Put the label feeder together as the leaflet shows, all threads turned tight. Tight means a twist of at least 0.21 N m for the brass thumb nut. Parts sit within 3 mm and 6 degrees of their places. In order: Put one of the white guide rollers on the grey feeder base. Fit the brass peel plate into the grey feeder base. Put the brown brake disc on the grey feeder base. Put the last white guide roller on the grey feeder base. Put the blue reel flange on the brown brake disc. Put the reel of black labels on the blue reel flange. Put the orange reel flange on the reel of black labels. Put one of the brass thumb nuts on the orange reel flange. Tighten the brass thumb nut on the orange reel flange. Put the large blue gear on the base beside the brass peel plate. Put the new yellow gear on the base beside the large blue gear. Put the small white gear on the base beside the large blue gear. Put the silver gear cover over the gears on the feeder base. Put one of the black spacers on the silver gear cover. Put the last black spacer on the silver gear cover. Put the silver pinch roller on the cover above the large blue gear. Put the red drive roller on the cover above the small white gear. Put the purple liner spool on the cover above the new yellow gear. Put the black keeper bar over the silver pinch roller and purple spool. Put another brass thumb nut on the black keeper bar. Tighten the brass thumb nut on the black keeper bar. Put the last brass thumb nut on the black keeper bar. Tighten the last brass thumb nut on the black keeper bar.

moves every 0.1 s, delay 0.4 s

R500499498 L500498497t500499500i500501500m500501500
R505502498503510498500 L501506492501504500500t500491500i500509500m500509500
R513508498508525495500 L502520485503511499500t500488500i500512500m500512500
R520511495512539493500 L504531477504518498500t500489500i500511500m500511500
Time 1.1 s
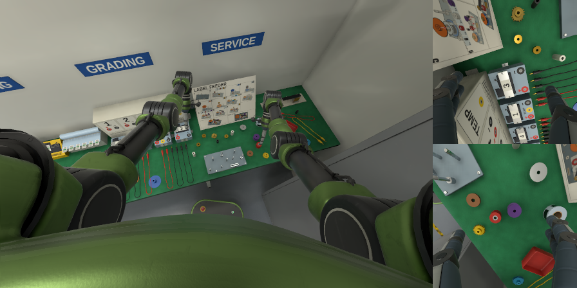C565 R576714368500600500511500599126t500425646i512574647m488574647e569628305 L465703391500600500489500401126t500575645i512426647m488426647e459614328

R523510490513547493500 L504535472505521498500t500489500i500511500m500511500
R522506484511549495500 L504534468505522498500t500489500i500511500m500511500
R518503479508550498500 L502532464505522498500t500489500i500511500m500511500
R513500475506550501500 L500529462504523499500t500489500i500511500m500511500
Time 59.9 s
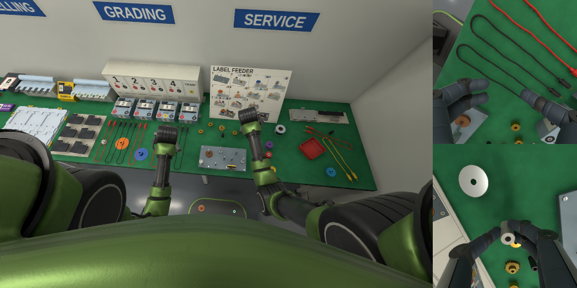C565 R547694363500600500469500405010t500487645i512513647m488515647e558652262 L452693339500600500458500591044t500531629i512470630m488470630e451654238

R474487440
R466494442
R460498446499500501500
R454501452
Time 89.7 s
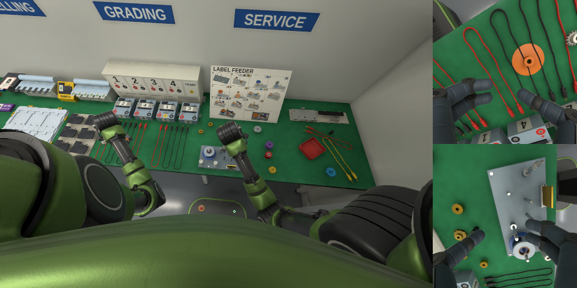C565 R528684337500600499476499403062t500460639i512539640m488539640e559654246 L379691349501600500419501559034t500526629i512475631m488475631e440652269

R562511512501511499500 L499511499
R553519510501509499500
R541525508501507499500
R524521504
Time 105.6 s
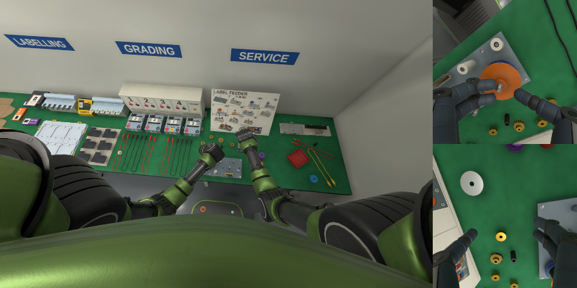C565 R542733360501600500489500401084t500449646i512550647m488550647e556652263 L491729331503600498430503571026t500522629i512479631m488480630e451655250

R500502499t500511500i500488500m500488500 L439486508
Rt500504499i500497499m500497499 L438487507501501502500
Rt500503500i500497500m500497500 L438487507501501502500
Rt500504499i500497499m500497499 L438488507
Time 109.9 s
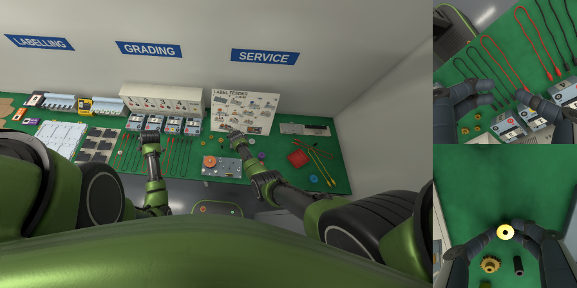C565 R535748364500600500500500400019t500481645i512518647m488517647e553647275 L422711342500600499431500573028t500523629i512478631m488478630e454654245

R491447490500497500500
R483445483500495500500
R475451475500492500500
R467462468500490500500
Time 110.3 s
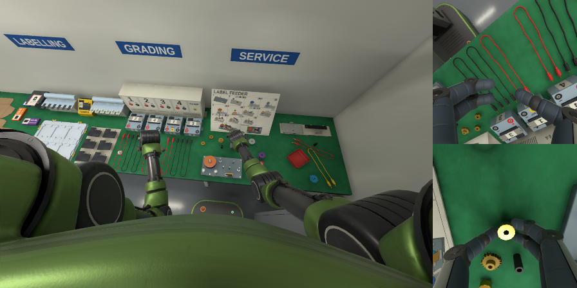C565 R535744364500600500500500400018t500482644i512518647m488517647e554649270 L422711342500600499431500573028t500523629i512478631m488478630e454654245

R460474462500488500500
R456485459500487500500
R454493457499486500500
R454499457499485500500
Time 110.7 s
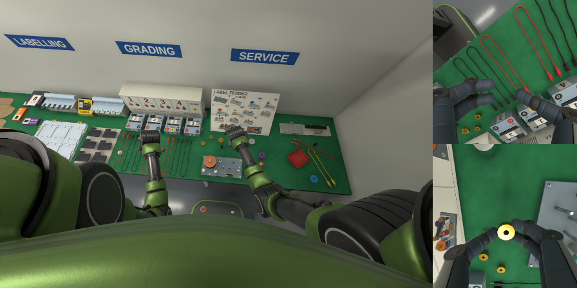C565 R526724357500600501508501400018t500482644i512518647m488517646e556653259 L422711342500600500431500573028t500523629i512478631m488478630e454654245

R454503457500484501500
R459508461500486501500
R467513469500489501500
R478514479499492501500
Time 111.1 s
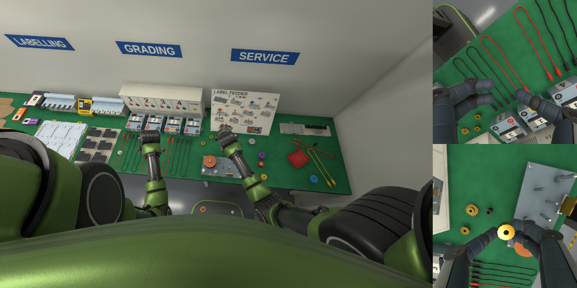C565 R513721345501600501523500403018t500482644i512518647m488517646e556654251 L422711342500600499431500573028t500523629i512478631m488478630e454654245

R489510488
hold
R500500498500500500500
Ri500489496
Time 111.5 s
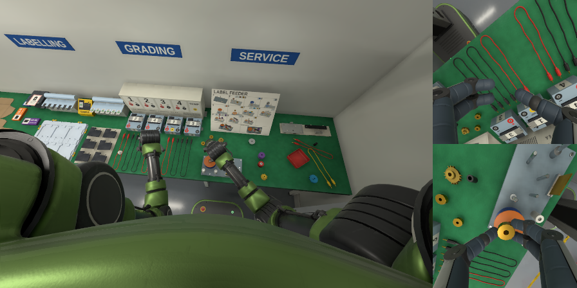C565 R499724332500600501538501407018t500482644i512518647m488517646e556654248 L422711342500600500431500573028t500523629i512478631m488478630e454654245

hold
hold
R501500500
R501503500
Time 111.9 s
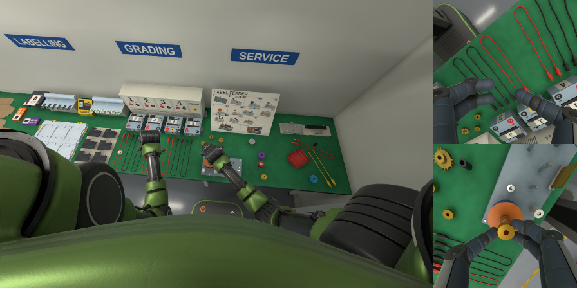C565 R497726330500600500540500408018t500482644i512518647m488517646e556654247 L422711342500600499431500573028t500523629i512478631m488478630e454654245

R501505500500500501500
R501506500
R500506500
R500506499
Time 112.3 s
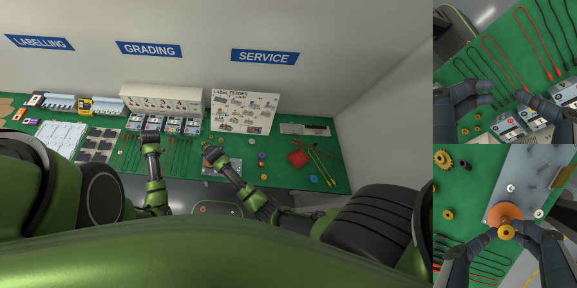C565 R497726331500600500540500408018t500482644i512518646m488517646e556654248 L422711342500600500431500573028t500523629i512478631m488478630e454654245

R500506499
R501506499
R500506499
R501506499
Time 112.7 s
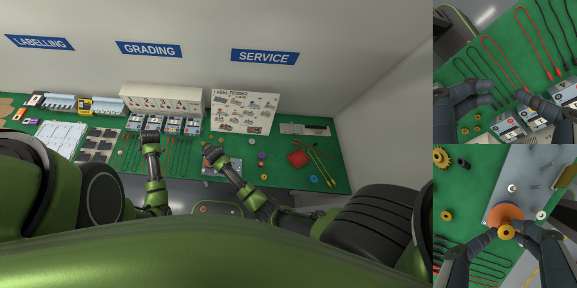C565 R497728331499600500540500408018t500482644i512518646m488517646e556654248 L422711342500600500431500573028t500523629i512478631m488478630e454654245

R500505499
hold
hold
hold
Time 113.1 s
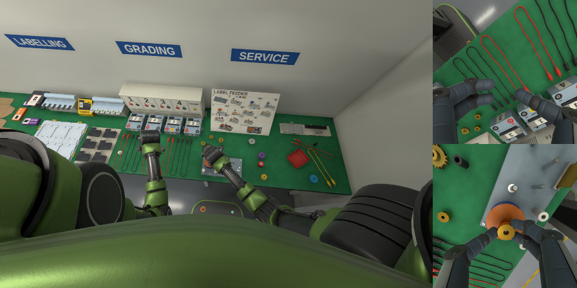C565 R497731331499600500540500408018t500482645i512517646m488517646e556654248 L422711342500600500431500573028t500523629i512478631m488478630e454654245

R501499499
hold
hold
hold
hold
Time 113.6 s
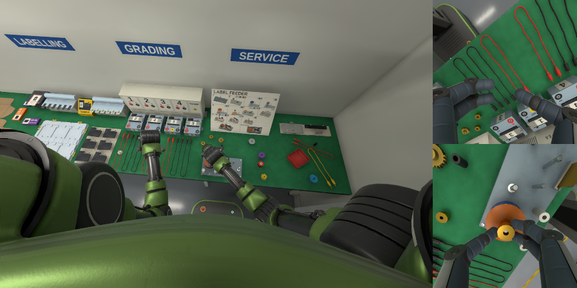C565 R497731331499600500540500408018t500482645i512517646m488517646e555654249 L422711342500600500431500573028t500523629i512478631m488478630e454654246

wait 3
R500500499500503500500
R500501500500508499500
R500502499500522499500
R501501499500538500500
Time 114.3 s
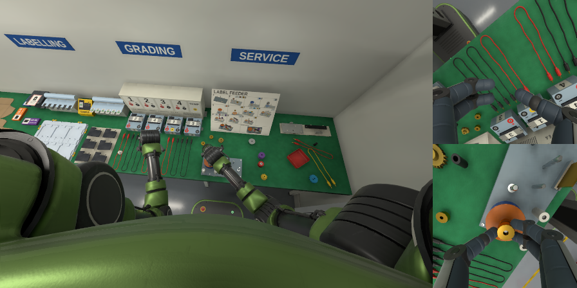C565 R497731331499600500540500408018t500482645i512517646m488517646e556654248 L422711342500600500431500573028t500523629i512478631m488478630e454654245

R501501499500551500500
R501501499501561500500
R501501499501567499500
R501501499501570499500
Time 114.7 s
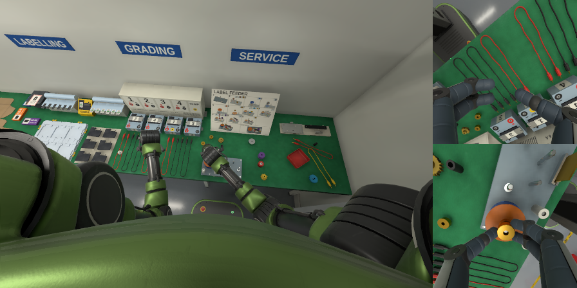C565 R497731331500600499512499401018t500482645i512517646m488517646e554654250 L422711342500600500431500573028t500523629i512478631m488478630e454654245

R501501499500571499500
R501501499500571499500
R501501498500571499500
R501501498500571499500
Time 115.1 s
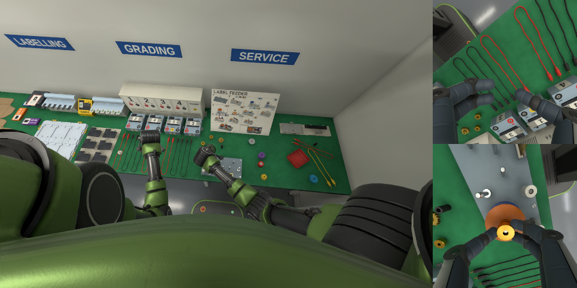C565 R497731331500600500438500422018t500481645i512517646m488516646e546652257 L422711342500600500431500573028t500523629i512478631m488478630e454654245

R501500498499570499500t500513496
R501500498499570500500
R500500498499571500500
R500500498499571500500
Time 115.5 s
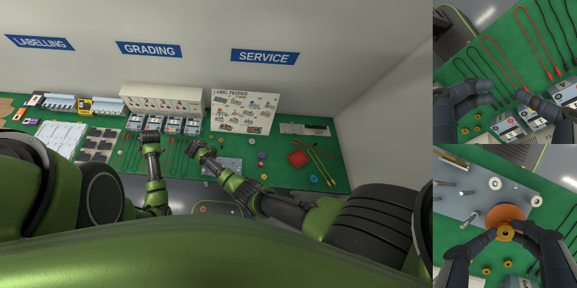C565 R497732331500600501400500495018t500481645i512517646m488516646e536646268 L422711342500600500431500573028t500523629i512478631m488478630e454654245

R500500498499571500500
R500501498499570500500
R500500498499571501500
R499500498499571501500
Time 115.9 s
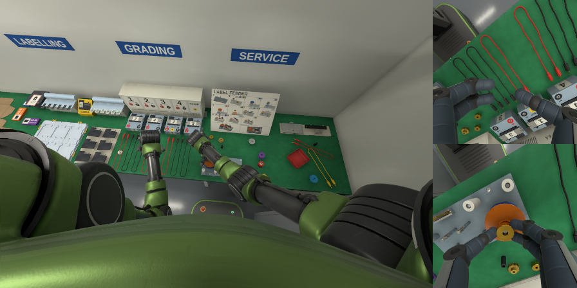C565 R497731330500600501423499563018t500481645i512516646m488516646e532641278 L422711342500600500431500573028t500523629i512478631m488478630e454654245

R499500498500571501500
R499500499500571501500
R499500499500571501500t500512496i500491497m500492498
R499500499500571501500i500492497
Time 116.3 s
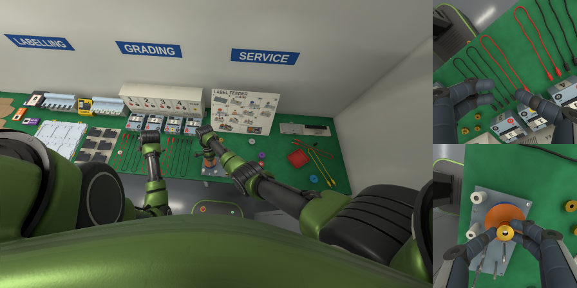C565 R497731330500600501496499600018t500481645i512516646m488516646e538643279 L422711342500600500431500573028t500523629i512478631m488478630e454654245

R499501500500571501500
R499501500500571501500t500511496
R500500500501571502500
R500500500501571501500
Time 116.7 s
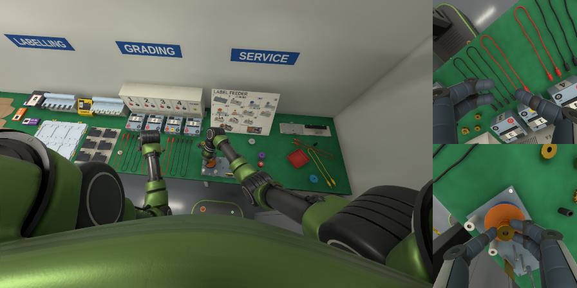C565 R497731330501600500572499569018t500481645i512517646m488517646e547649269 L422711342500600500431500573028t500523629i512478631m488478630e454654245

R500500500501567501500
R500500500501561501500
R500500500502555501500
R500500500502541501500
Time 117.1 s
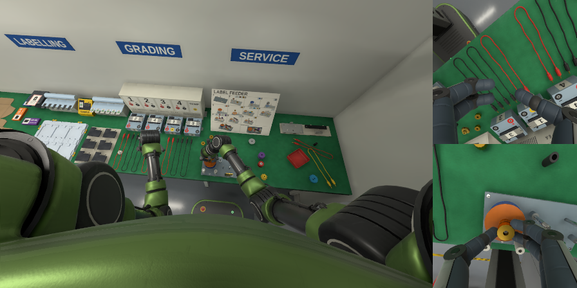C565 R497731331501600499598499481018t500481645i512517646m488517646e553653256 L422711342500600500431500573028t500523629i512478631m488478630e454654245

R500500500502524501500
hold
hold
hold
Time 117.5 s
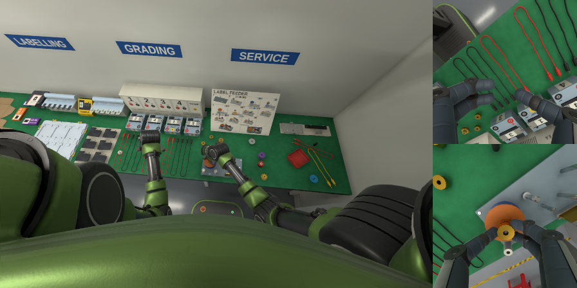C565 R497732331500600500570499429018t500482645i512517646m488517646e556654250 L422711342500600500431500573028t500523629i512478631m488478630e454654245

Rm500491497
R500498499500497500500t500505499i500496499m500496499
R500497499500492500500t500499500i500500501m500500501
R500496499500477500500t500498500i500502500m500502500
R500495499500463500500t500497500i500502500m500503500
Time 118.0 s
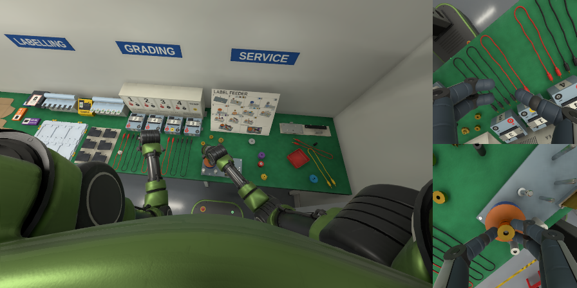C565 R497732331500600500567500426018t500482645i512517646m488517646e556654249 L422711342500600500431500573028t500523629i512478631m488478630e454654246

R500495499500450500500t500497499i500503499m500504499
R500497499500441501500t500497500
R500499499500434501500t500498500i500503500m500504500
R500499499500430501500
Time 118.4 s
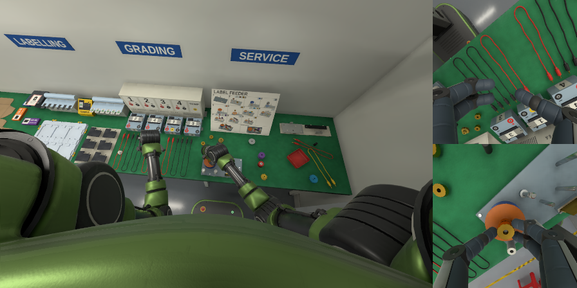C565 R497730330501600500586499449024t500479645i512520647m488520647e556654250 L422711342500600499431500573028t500523629i512478631m488478630e454654245

R500499499500429501500t500499500
R500499499500429501500i500501500
R501499499499430500500t500499501i500501500
R501499499499430499500t500499501
